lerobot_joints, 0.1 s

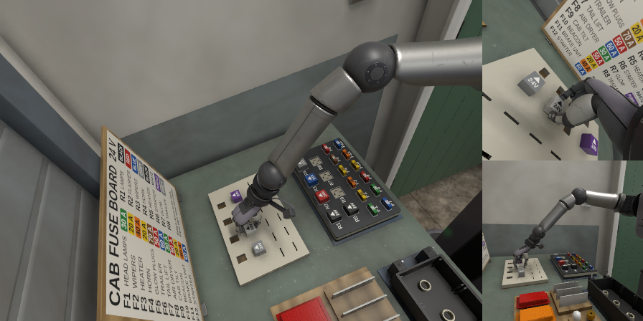R joints 105 24 15 66 -47 -6 19, 641 -248 43, 0 0 -100, 100 3 0, 14, tips 13 21 104, 13 57 105, 5 37 55, -9 34 50. Torso joints 826. Base. Camera 643 93 737, -7 -64 -77, -92 33 -19
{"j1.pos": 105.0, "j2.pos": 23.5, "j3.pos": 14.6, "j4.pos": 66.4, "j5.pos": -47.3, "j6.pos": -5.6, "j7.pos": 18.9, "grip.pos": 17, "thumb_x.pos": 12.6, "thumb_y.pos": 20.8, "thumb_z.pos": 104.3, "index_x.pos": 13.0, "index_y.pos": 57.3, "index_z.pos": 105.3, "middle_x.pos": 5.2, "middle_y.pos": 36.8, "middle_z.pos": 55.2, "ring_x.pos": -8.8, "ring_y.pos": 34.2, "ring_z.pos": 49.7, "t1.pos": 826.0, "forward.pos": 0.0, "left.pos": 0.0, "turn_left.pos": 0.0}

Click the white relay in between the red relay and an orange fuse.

{"j1.pos": 106.4, "j2.pos": 23.6, "j3.pos": 14.1, "j4.pos": 67.5, "j5.pos": -47.2, "j6.pos": -5.8, "j7.pos": 19.0, "grip.pos": 0, "thumb_x.pos": 12.8, "thumb_y.pos": 27.7, "thumb_z.pos": 102.7, "index_x.pos": 13.6, "index_y.pos": 51.8, "index_z.pos": 103.7, "middle_x.pos": 5.2, "middle_y.pos": 37.8, "middle_z.pos": 54.2, "ring_x.pos": -8.8, "ring_y.pos": 35.2, "ring_z.pos": 48.7, "t1.pos": 826.0, "forward.pos": 0.1, "left.pos": 0.1, "turn_left.pos": 0.0}
